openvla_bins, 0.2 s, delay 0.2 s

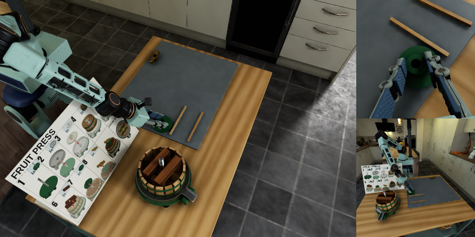R -71 8 1141, 58 20 79, 44 74 -50, 35. Base. Camera 1867, 0 -57 -82

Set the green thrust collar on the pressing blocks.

129 118 109 128 129 130 1 128 128 128
